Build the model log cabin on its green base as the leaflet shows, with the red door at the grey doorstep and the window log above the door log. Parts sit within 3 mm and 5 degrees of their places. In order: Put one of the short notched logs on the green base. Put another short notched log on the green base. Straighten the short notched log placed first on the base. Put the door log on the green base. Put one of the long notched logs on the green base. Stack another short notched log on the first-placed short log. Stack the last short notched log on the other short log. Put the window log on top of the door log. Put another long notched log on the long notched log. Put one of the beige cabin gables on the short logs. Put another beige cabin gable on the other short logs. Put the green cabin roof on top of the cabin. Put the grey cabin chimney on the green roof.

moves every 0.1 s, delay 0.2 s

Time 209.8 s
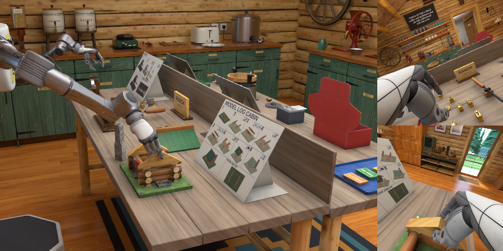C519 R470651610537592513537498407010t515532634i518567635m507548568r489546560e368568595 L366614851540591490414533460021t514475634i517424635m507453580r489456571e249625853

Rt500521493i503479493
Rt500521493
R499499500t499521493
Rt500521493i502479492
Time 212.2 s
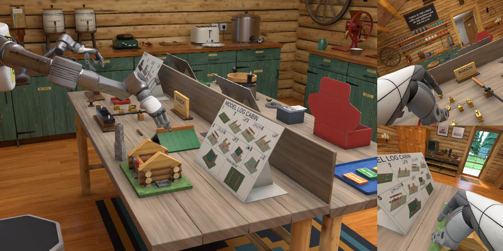C519 R475641661539591513537497407014t515529634i517572636m507546580r489543571e386575616 L366615851540591491414533460021t514475634i517424635m507453580r489456571e249625852

R504504557500500499500t500501500e519515549
R504504558e516513550
R504505558500500499500
R504505557
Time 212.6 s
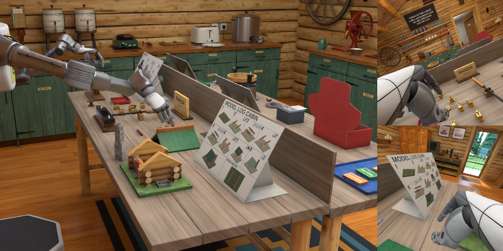C519 R478644688540591512537496407014t515529634i517572636m507547580r489543571e394581634 L366614851540591491414533460021t514475634i517424635m507453580r489456571e249625853

R505505555500500498500
R504507551e505510554
R503510539
R501514520
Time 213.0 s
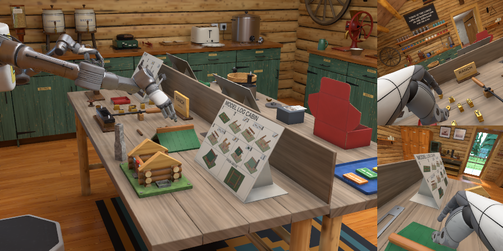C519 R480646708541590512537496407013t515530634i517572636m507547580r489543571e399586655 L366615851540591490414533460021t514475634i517424635m507453580r489456571e249625853

R499513505
R499507498
hold
hold
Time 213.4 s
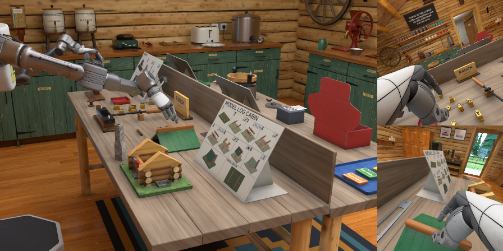C519 R481652719542590512537496407013t515530634i517572636m507547580r489543571e399590667 L366615851540591490414533460021t514475634i517424635m507453580r489456571e249625853

hold
R500504499499500500500
R501509498
R501515498
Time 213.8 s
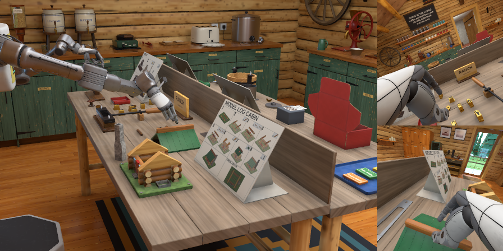C519 R481652719542590512537496407013t515530634i517572636m507547580r489543571e399590667 L366615851540591490414533460021t514475634i517424635m507453580r489456571e249625853

R500518498t501502500i500497500
R499518498t501505500i500494500
R499513499i500494500
R499506499t501504500i501493500
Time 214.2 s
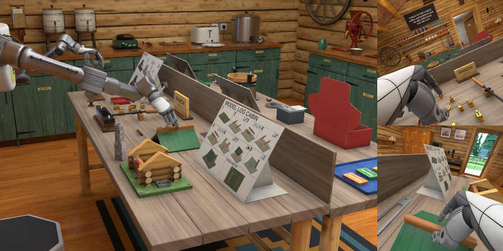C519 R482659719541590511537495407012t515531634i517571636m507547580r489543571e398593669 L366615851540591490414533460021t514475634i517424635m507453580r489456571e249625853

Rt501504500i501493500
Rt501504500i500497499
Rt500501500i500496499
Rt500506498i501491497m500500499r500500499
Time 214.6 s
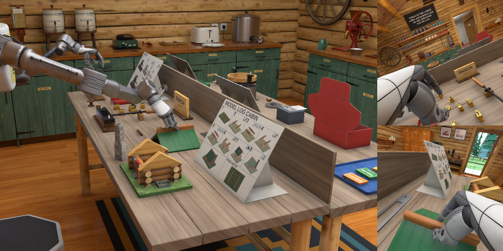C519 R482661719542590511537495407004t516535634i517565637m507547580r489543571e397595670 L366615851540591490414533460021t514475634i517424635m507453580r489456571e249625853

Rt501511496i502486495m500500496r500500497
R499498499t501514495i503483494
R499492499t501514495m500500496r500500497e502494502
R499482498t501515495m500500497r500500497e504488498
R498468494500497500500t501515495i502486495m500500497r500500497
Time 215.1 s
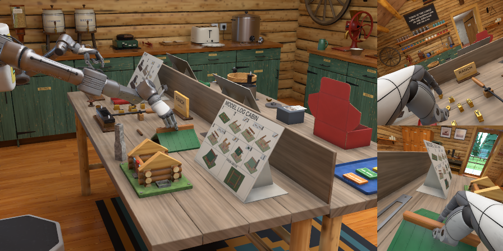C519 R482661719542590511537495407003t516536634i517563636m507547577r489544569e397595670 L366615851540591490414533460021t514475634i517424635m507453580r489456571e249625853

R497459488500494500500t501515495m500500497r500500497
R495461474500489500500t501515496m500500497r500501497
R493469464500484500500t501514496m500500497r500501497e498476442
R492477457500481500500t501514496m500500497r500501497e492475435
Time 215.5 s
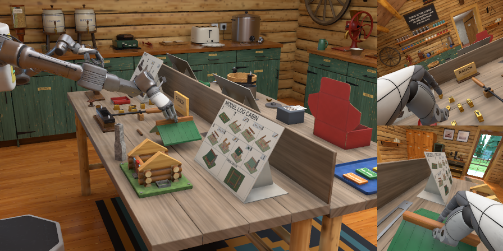C519 R481648716541590513542494409003t516536634i517562636m507547573r489544565e399589664 L366615851540591490414533460021t514475634i517424635m507453580r489456571e249625853

R492481457500480501500t501515495m500500497
R492483457501480501500t501515495m500501497r500501498
R493482458501480500500t501515495
R492482458500480500500t501515495r500502499
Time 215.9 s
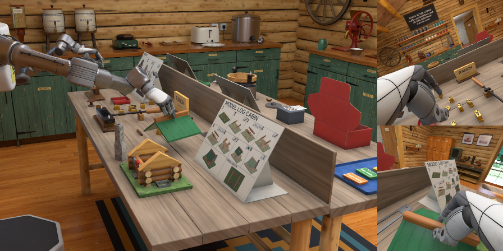C519 R478640700536590523564494423003t516536634i517562636m507547569r489545562e396579638 L366614851540591490414533460021t514475634i517424635m507453580r489456571e249625852

R492482458500480500500t501515495
R492481458501480500500t501515495e473472456
R491481458501480500500t501514496
R492481459500480500500t501514496
